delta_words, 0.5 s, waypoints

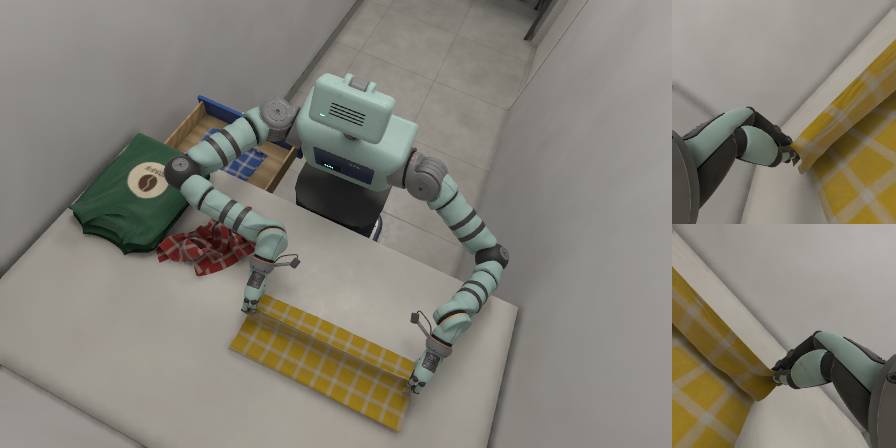R -122 998 237, -15 90 -41, -32 -44 -84, 0, tips 12 37 105, 19 40 105, 3 40 106. L 288 997 55, -20 90 -40, 40 44 80, 0, tips 13 -35 104, 18 -40 105, 4 -35 103. Base. Camera 1898, 9 89 45, 99 -10 0

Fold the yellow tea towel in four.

R right 17 down 48 away 37 tipaway 1t507537476i495474483m502486492 L right 18 down 48 away 40 tipaway 1t505464477i496525485m502509494 B500500500
